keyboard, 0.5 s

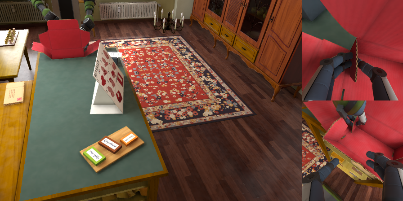R -641 881 1923, 50 62 -60, -57 -29 -77, 66, tips 0 -42 146, 12 41 147, -12 41 147. L -502 901 1782, 15 75 -64, -92 -14 -38, 0, tips 0 7 144, 12 -6 145, -12 -7 146. Base. Camera 942, 4 61 79, 100 -6 0

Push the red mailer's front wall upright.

R> f1 s2
